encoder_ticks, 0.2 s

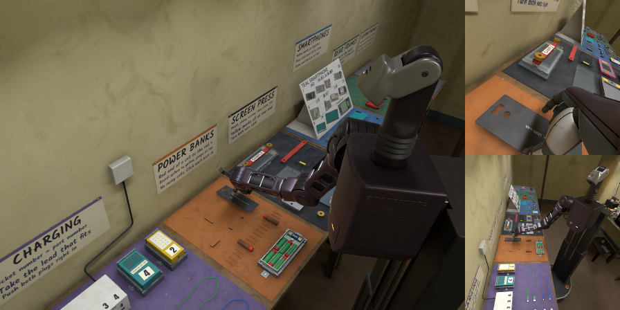R joints 10 19 17 64 -18 -71 112, 392 -479 860, 33 -4 -94, -50 -85 -14, 40, tips 12 4 105, 12 75 105, 6 37 62, -8 34 55, -18 34 49. Torso joints 881. Base. Camera 275 568 1885, 10 -78 -62, -99 -15 2
2156,2268,2245,2777,1845,1242,3327,40,12,4,105,12,75,105,6,37,62,-8,34,55,-18,34,49,881,0,0,2048

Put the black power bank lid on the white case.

2159,2268,2245,2772,1839,1244,3332,40,12,4,104,13,75,105,6,37,62,-9,34,55,-18,34,49,881,0,0,2048
